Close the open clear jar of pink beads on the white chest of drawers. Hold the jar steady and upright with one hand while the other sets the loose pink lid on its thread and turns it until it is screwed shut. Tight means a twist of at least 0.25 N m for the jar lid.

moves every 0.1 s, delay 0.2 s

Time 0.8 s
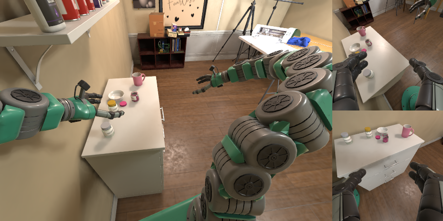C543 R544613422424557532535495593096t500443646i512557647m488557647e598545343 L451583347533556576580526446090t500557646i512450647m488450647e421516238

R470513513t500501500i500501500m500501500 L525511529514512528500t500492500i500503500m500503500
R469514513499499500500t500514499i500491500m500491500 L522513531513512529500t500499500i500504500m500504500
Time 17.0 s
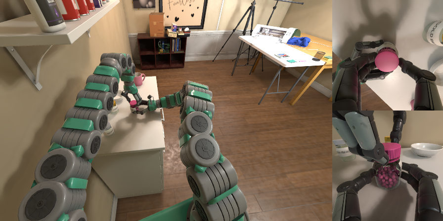C543 R449660426402517490490500600051t500465645i512534646m488534646e534601394 L447647426500600500413500549041t500529645i512471646m488472646e440574364

L500500499500515500500
L500500500500516500500
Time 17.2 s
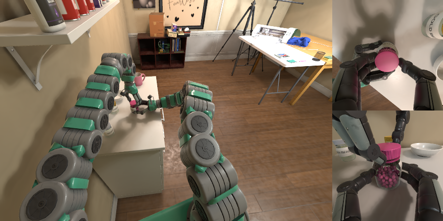C543 R449661426402517491491500600051t500465645i512534646m488534646e535601394 L447648426500600500419500558041t500529645i512471646m488472646e441573364

L500500500500516500500
L500500500500516500500e500500500
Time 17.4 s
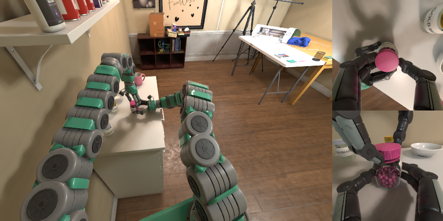C543 R449660426402517491491500600051t500465645i512534646m488534646e535601394 L447648426500600500426500567041t500529645i512471646m488472646e441574364

L500500500500516500500e504495499
L500500499500516501500
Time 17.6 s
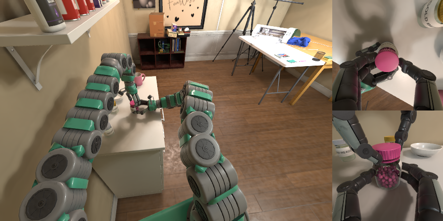C543 R449660426402517491491500600051t500465645i512534646m488534646e535601394 L447648426500600500433500575041t500529645i512471646m488472646e440574364

L500500499500513501500
L500500500500509500500
